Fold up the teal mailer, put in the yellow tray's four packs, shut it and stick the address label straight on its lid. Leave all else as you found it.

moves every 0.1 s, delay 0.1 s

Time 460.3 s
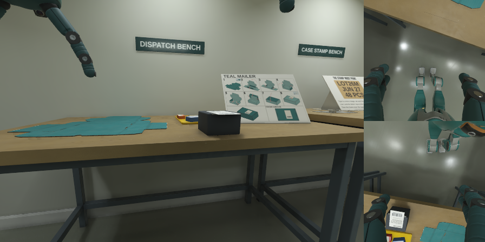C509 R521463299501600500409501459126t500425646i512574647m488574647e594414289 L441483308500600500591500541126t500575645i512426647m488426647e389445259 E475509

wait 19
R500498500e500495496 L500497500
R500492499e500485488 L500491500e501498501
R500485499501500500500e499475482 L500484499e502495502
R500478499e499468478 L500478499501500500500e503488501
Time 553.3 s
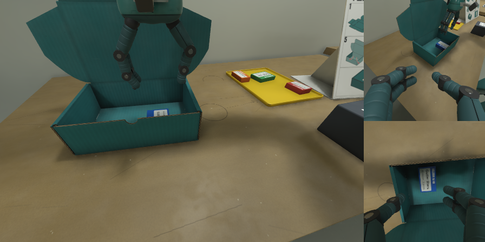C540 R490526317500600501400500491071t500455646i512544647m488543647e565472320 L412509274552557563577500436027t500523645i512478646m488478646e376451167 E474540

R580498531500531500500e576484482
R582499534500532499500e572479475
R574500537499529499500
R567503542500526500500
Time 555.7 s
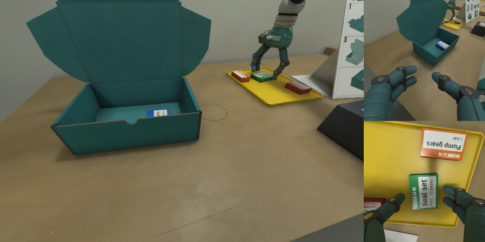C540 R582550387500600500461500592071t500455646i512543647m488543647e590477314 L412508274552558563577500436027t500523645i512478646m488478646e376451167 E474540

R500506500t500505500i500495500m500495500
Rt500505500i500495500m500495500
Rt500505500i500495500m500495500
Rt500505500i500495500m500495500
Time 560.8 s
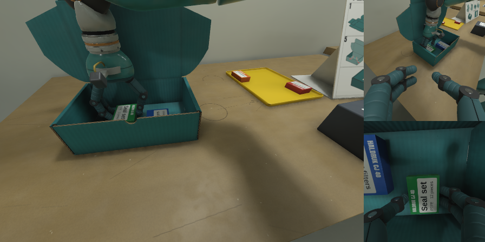C540 R462553325500600500401500484054t500463646i512534647m488534646e536485314 L412508274552558563577500436027t500523645i512478646m488478646e376451167 E474540

Rt500494500i500508500m500508500
Rt500495500i500507500m500507500
Rt500496500i500505500m500506500
Rt500499500
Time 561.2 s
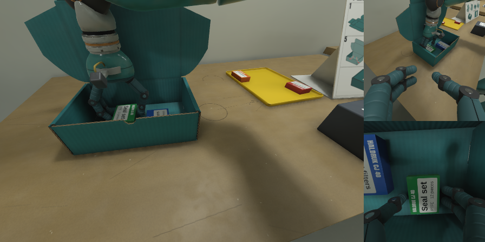C540 R462553325500600500401500484066t500457646i512541646m488541646e536485314 L412508274552558563577500436027t500523645i512478646m488478646e376451167 E474540

Ri500501500m500501500
Rt500506499i500495500m500495500
Rt500511499i500491500m500491500
Rt500512499i500490500m500489500
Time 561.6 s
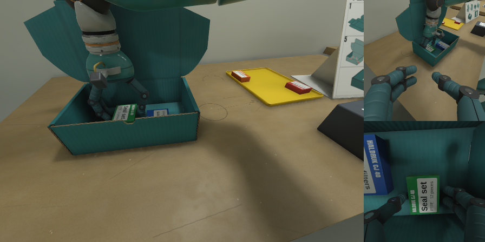C540 R462553325500600500401500484065t500459645i512541646m488542646e536485314 L412508274552558563577500436027t500523645i512478646m488478646e376451167 E474540

R500496500t500497500i500501500m500501500
R500476500
R499452500t500492500i500505500
R500441500t500497500
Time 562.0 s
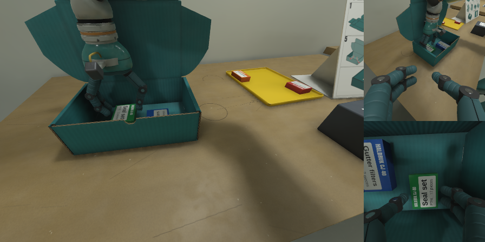C540 R462546325500600500401500484062t500460645i512539646m488539646e536484314 L412508274552558563577500436027t500523645i512478646m488478646e376451167 E474540

R501444500t500496500i500504500m500504500
R507462500500503500500t500489500i500512500m500512500
R516481500500507500500e515489506
R537493502500515499500t500492500e536496509
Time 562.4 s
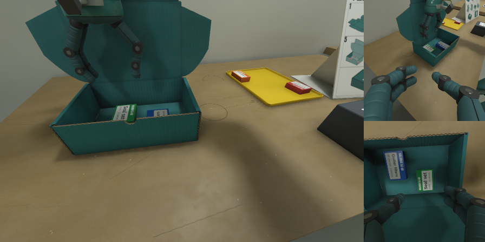C540 R464526325499600500401500487078t500452645i512547647m488547647e538473317 L412508274552557563577500436027t500523645i512478646m488478646e376451167 E474540

R558495503499523499500i500503500m500503500e556499510
R577498504499530500500e576501506
R587497505500535500500
R592499505499537500500
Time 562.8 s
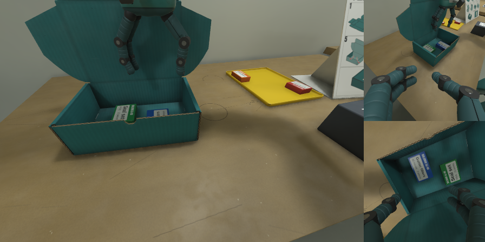C540 R491524326500600501403499524088t500447645i512552647m488552646e560472321 L412508274552557563577500436027t500523645i512478646m488478646e376451167 E474540

R590500506499535500500
R579500509499531499500
R565501514500526499500
R555505530500523500500
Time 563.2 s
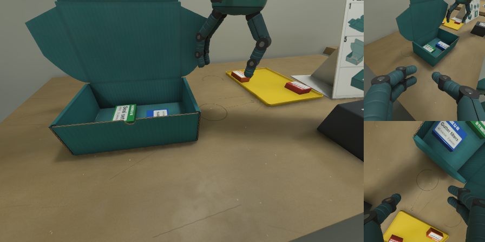C540 R526524329500600500426500567088t500447645i512552647m488552646e596468313 L412508274552557563577500436027t500523645i512478646m488478646e376451167 E474540

R549508548500522500500e523490486
R543513565499521499500e505498497
R539515575500520499500
R530515572500516500500
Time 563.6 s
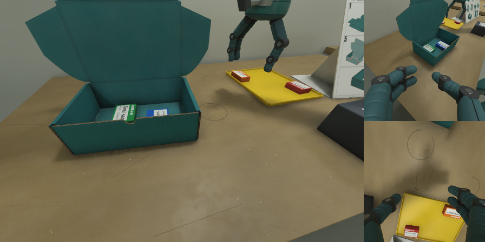C540 R547528352500600499451501587088t500447645i512552647m488552646e607464306 L412508274552558563577500436027t500523645i512478646m488478646e376451167 E474540

R522514564501513500500
R516512556501511500500
R512510549501509499500
R509509542501506499500
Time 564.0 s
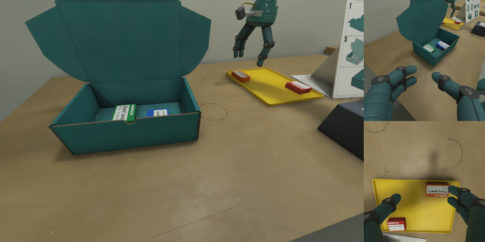C540 R557534378499600499469501595088t500447645i512552647m488552646e596470313 L412508274552558563577500436027t500523645i512478646m488478646e376451167 E474540

R505507528501504499500
hold
hold
R499499500501499500500
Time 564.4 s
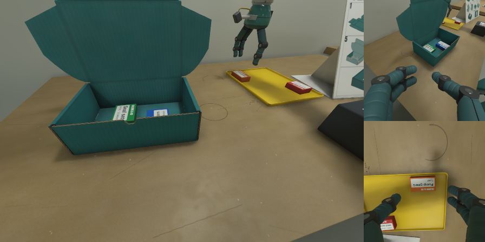C540 R559536387500600499475501597088t500447645i512552647m488552646e583472317 L412508274552558563577500436027t500523645i512478646m488478646e376451167 E474540

hold
R499501500
R499509499
R500520498
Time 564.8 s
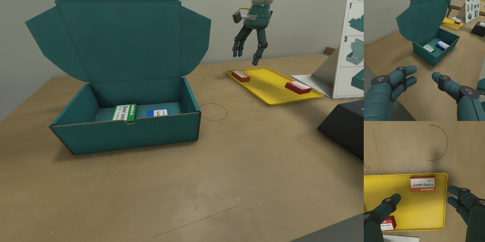C540 R559536387500600500474500597088t500447645i512552647m488552646e584472317 L412508274552558563577500436027t500523645i512478646m488478646e376451167 E474540

R500526497
R500525498
R500523499
R500520500t500504500i500498500m500498500
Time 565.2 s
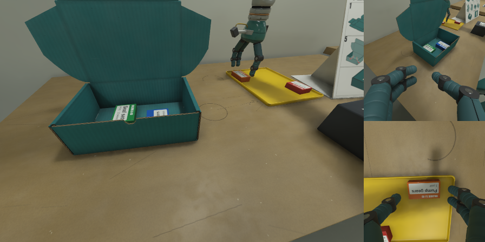C540 R559547387500600500474500597088t500447645i512552647m488552646e583477317 L412508274552558563577500436027t500523645i512478646m488478646e376451167 E474540

R500517500t500508500i500495500m500495500
R500512500t500506500m500495500
R500507500i500495500m500495500
Ri500495500m500495500
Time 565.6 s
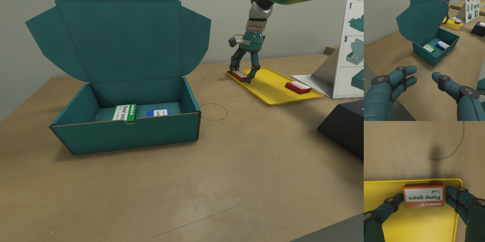C540 R559553387500600500474500597078t500453645i512548647m488548646e581481316 L412508274552558563577500436027t500523645i512478646m488478646e376451167 E474540

Ri500495500m500495500
R500502499t500502500i500495500m500494500
Rt500503500i500495500
Rt500504500i500495500m500494500
Rt500505500i500495500
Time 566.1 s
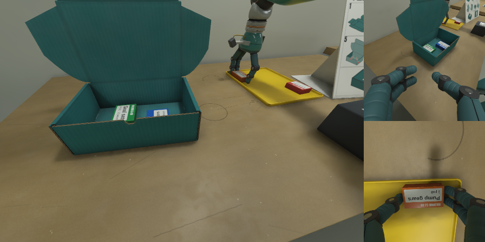C540 R559553387500600501474499597072t500455645i512543646m488543646e581481316 L412508274552558563577500436027t500523645i512478646m488478646e376451167 E474540

Rt500505500i500495500m500495500
Rt500500501i500495500m500495500
R500494499t500502500i500499500m500498500
R500483499t500507500i500496500m500496500
R500471501t500512499i500494500m500494500
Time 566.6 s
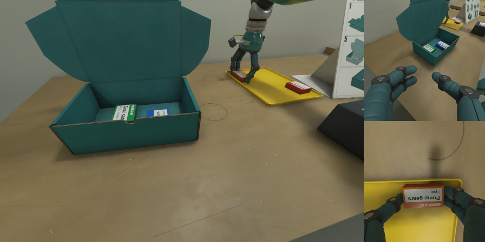C540 R559552386500600500474500596068t500456646i512541646m488540646e582480316 L412508274552558563577500436027t500523645i512478646m488478646e376451167 E474540

R500467500t500513499i500492500m500492500e508481501
R499469494500499500500t500512498i500490499m500490499e514481498
R499472486500498500500
R497477473499496500500
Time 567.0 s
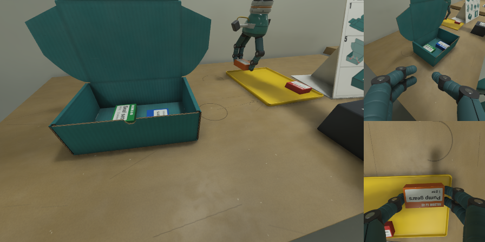C540 R559539386500600500473500596065t500459645i512540647m488540647e586473316 L412508274552557563577500436027t500523645i512478646m488478646e376451167 E474540

R494482459499494500500t500512499
R492483451500492500500
R489484442500490500500
R485484434499487500500
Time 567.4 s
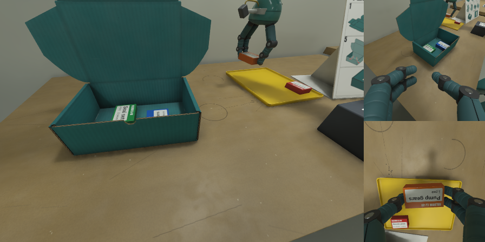C540 R557531370501600501465500594064t500459645i512540646m488540646e601468310 L412508274552557563577500436027t500523645i512478646m488478646e376451167 E474540

R481485431499485500500
R474489437499483501500
R465493445499479501500e499495501
R453498459499474500500e480507515
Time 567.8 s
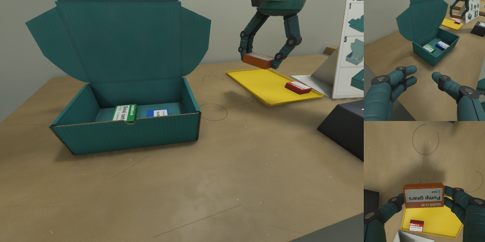C540 R549525342501600501446499584064t500459645i512540646m488540646e612462303 L412508274552557563577500436027t500523645i512478646m488478646e376451167 E474540

R440501469499469500500e462518526
R427502473499463500500e444524532
R419503474499459500500e430524531
R418503476499457500500e423519525
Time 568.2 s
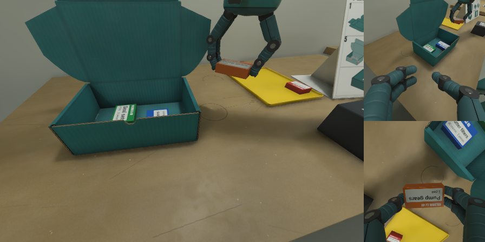C540 R524525327500600500414500552064t500459645i512540646m488540646e597467312 L412508274552558563577500436027t500523645i512478646m488478646e376451167 E474540

R424503478500460500500e426512516
R436504482500466501500
R451502488500475501500
R475501494500487501500
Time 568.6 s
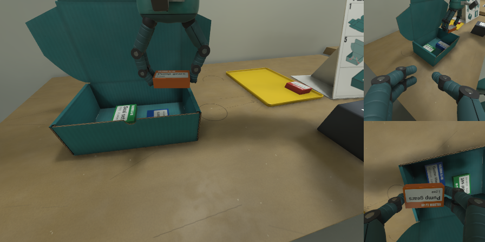C540 R492526318500600500400500495064t500459645i512540646m488540646e566474320 L412509274552558563577500436027t500523645i512478646m488478646e376451167 E474540

hold
hold
hold
hold
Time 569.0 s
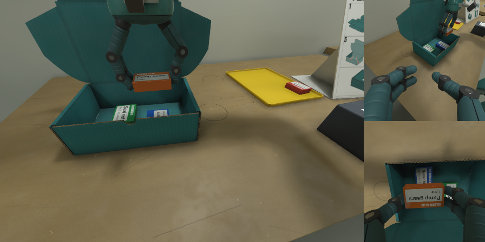C540 R485526316500600500401500484064t500459645i512540646m488540646e560474320 L412508274552558563577500436027t500523645i512478646m488478646e376451167 E474540

R499514500
R499528499
R500535498
R500533498500501500500
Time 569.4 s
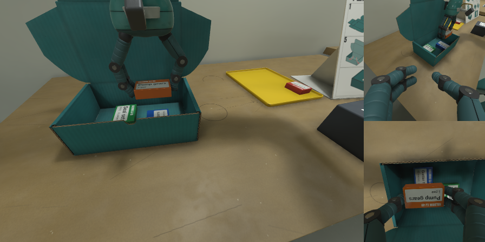C540 R485532316500600500401500484064t500459645i512540646m488540646e560477320 L412509274552558563577500436027t500523645i512478646m488478646e376451167 E474540

R500529499
R500522500
R500515500
R500511499t500509499i500493499m500493499
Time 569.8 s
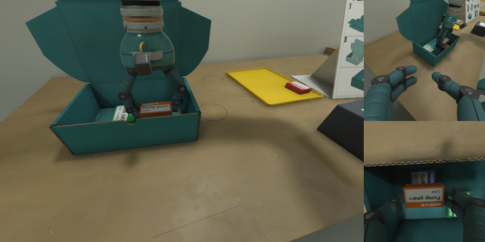C540 R485544316500600500401500485064t500459645i512540646m488540646e560484318 L412508274552558563577500436027t500523645i512478646m488478646e376451167 E474540

Rt500503500i500498500m500498500
R500501500t500499500i500501500m500501500
Rt500498500i500502500m500502500
Rt500497500i500503500m500503500
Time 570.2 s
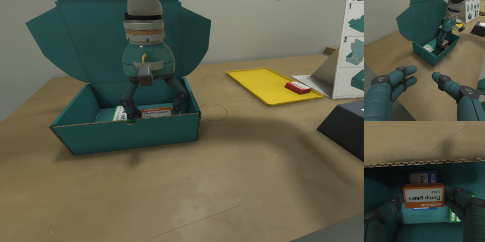C540 R485547315500600500401500485068t500457645i512542646m488542646e560485318 L412508274552558563577500436027t500523645i512478646m488478646e376451167 E474540

Rt500496500i500504500m500504500
Rt500494500i500506500m500506500
Rt500496500
Ri500503500
hold
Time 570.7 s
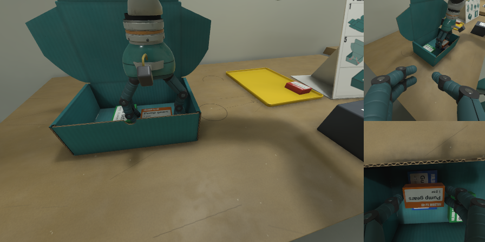C540 R485547315500600500401500485079t500451646i512547647m488547646e560485318 L412508274552558563577500436027t500523645i512478646m488478646e376451167 E474540

hold
hold
R500480500
R500459500
R500451500
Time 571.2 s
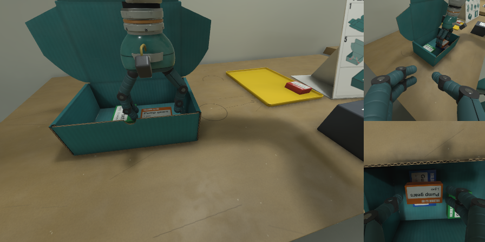C540 R485541315500600500401500485080t500451646i512548647m488548646e560484318 L412508274552558563577500436027t500523645i512478646m488478646e376451167 E474540

R502457500t500501500i500499500m500499500
R511470504500504499500e510481504
R526485510500509499500
R551494520500517500500
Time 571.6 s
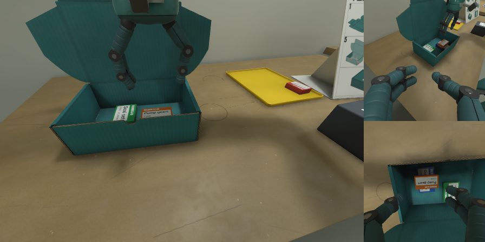C540 R489526317500600500401500489079t500452645i512547647m488547646e562474320 L412509274552558563577500436027t500523645i512478646m488478646e376451167 E474540

R574496528500524500500
R585497533500528500500
R586499533499528500500
R582501533500527500500e566476468
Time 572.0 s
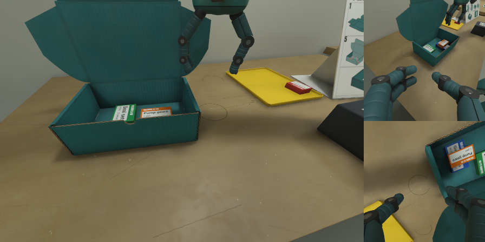C540 R520524329500600500403500524078t500452646i512547647m488547646e589470316 L412508274552558563577500436027t500523645i512478646m488478646e376451167 E474540

R580504534500526500500e556474466
R580507534500526500500
R583511535500527499500
R583513536500528499500
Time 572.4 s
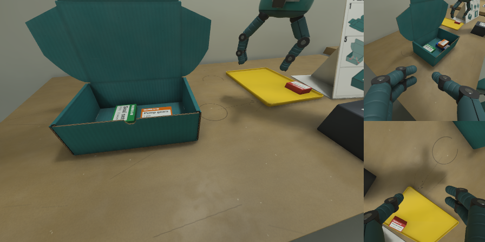C540 R555526343499600500420500560078t500452646i512547647m488547646e614460301 L412508274552557563577500436027t500523645i512478646m488478646e376451167 E474540

R580514535500527500500
R574514533501525500500
R566514530501522499500
R553513524500518499500
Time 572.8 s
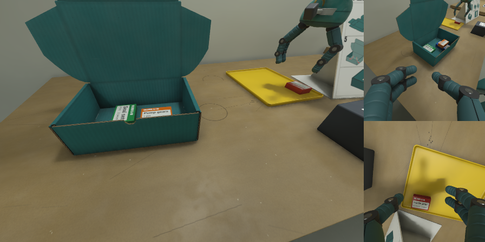C540 R588532357499600500449500586078t500452646i512547647m488547646e622456293 L412508274552558563577500436027t500523645i512478646m488478646e376451167 E474540

R540511518500514499500
R521506510
R507502503501502500500
hold
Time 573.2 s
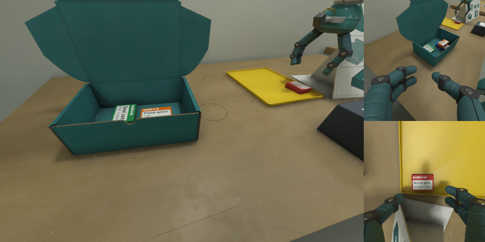C540 R602536364500600500464500593078t500452646i512547647m488547646e621459294 L412508274552558563577500436027t500523645i512478646m488478646e376451167 E474540

hold
R498511498500502499500
R497523496500503499500e498504503
R497527496500502500500e498508503
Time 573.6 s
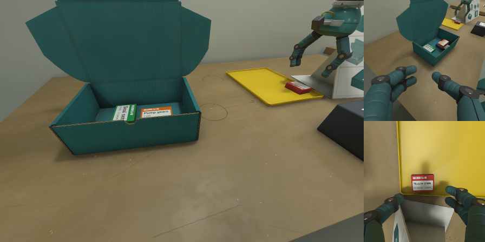C540 R602539363500600500466500594078t500452646i512547647m488547646e622460293 L412508274552558563577500436027t500523645i512478646m488478646e376451167 E474540

R498524498e498510503
R500523499500501500500
R500520500t500503500i500496500m500495500
R500515500t500504500i500495500
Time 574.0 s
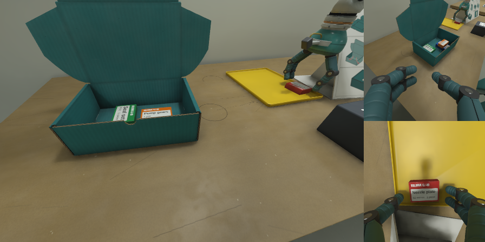C540 R602550362500600500468500595078t500452646i512547647m488547646e621464295 L412509274552558563577500436027t500523645i512478646m488478646e376452167 E474540

R500511500t500504500i500495500m500495500
R500506500t500503500i500495500m500495500
Rt500504500i500495500m500495500
Rt500505500i500495500m500495500
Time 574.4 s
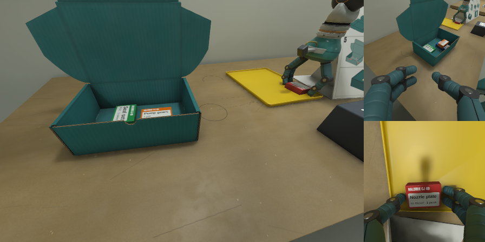C540 R602553362500600500468500595068t500456645i512542646m488541646e620467295 L412509274552558563577500436027t500523645i512478646m488478646e376452167 E474540

Rt500505500i500495500m500495500
Rt500505500i500495500m500495500
Rt500505500i500495500m500495500
Rt500505500i500495500m500495500
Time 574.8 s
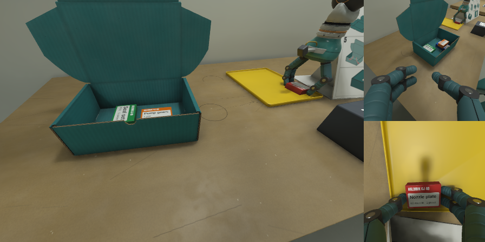C540 R602553362500600500468500595059t500460646i512537646m488536646e620467295 L412509274552558563577500436027t500523645i512478646m488478646e376452167 E474540

Rt500499500i500495500m500501500
R500499500t500502500i500499500m500499500
R500488500t500507499i500496499m500496499
R500475500t500512498i500494499m500492499
R500467500t500512498i500492499m500491499
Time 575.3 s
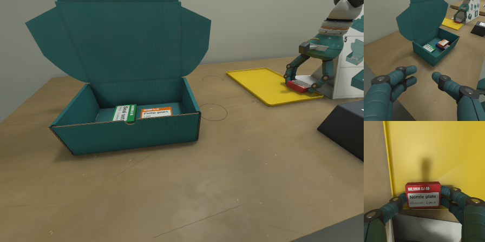C540 R602550362500600500468500595056t500462645i512535646m488535646e620465295 L412509274552558563577500436027t500523645i512478646m488478646e376452167 E474540

R499466499t500512498i500491499m500490499
R492471496500498500500
R482476491500494500500
R465480482499489500500
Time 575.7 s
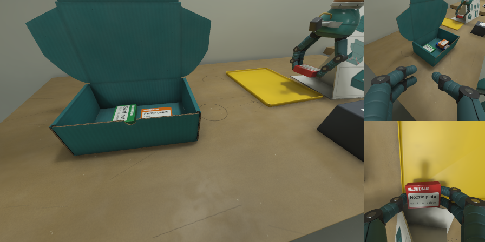C540 R599537361500600501466500594054t500463645i512534646m488534647e622458293 L412509274552558563577500436027t500523645i512478646m488478646e376452167 E474540

R448481473499484500500
R431483466500480500500
R420484461500476500500
R412487460499474501500e480512523
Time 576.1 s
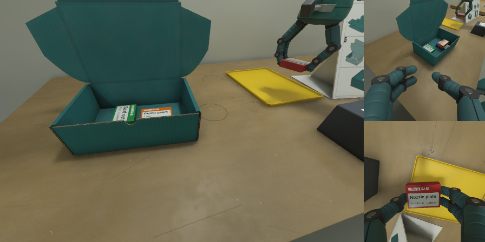C540 R575529349501600501443500582054t500463645i512534646m488534647e622454292 L412509274552558563577500436027t500523645i512478646m488478646e376452167 E474540

R408489462499473501500e468521533
R410492468499474500500e455527539
R413494474499476500500e443528540
R415499480499477500500e434525537
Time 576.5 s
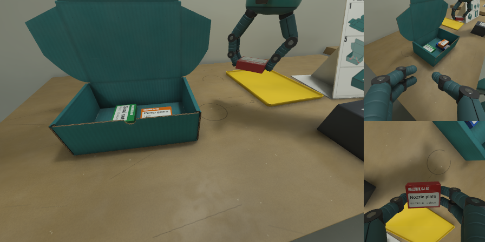C540 R536524334500600500416500554054t500463645i512534646m488534647e609462305 L412508274552558563577500436027t500523645i512478646m488478646e376451167 E474540

R415501485500477501500
R412501489500475501500
R408503489500474500500
R411504489500475500500
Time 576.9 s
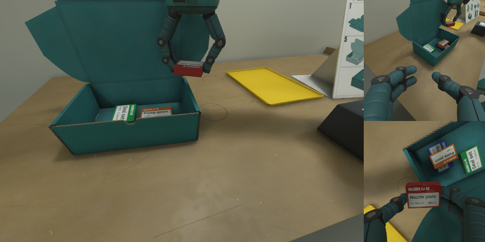C540 R499524328500600500402500521054t500463645i512534646m488534647e578472319 L412508274552558563577500436027t500523645i512478646m488478646e376451167 E474540

R417503490500477501500
R433503493500481501500
R449503496500485501500
R472503498500492501500
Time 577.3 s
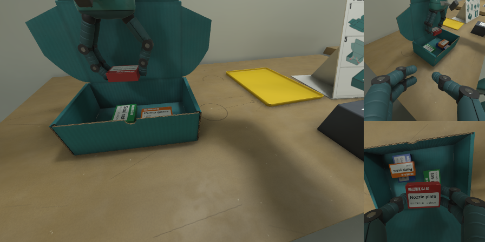C540 R467526325501600500401501490054t500463645i512534646m488534647e543473319 L412508274552558563577500436027t500523645i512478646m488478646e376451167 E474540

hold
hold
R501500501
R500503501
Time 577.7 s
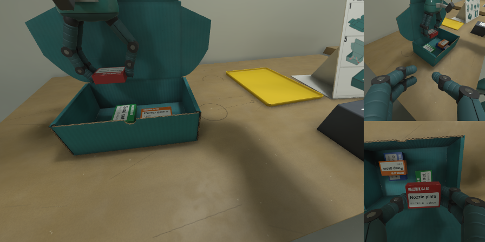C540 R462526324500600500401500485054t500463645i512534646m488534647e536473317 L412508274552558563577500436027t500523645i512478646m488478646e376451167 E474540

R500516501
R500531501e501512498
R500539501
R500537502
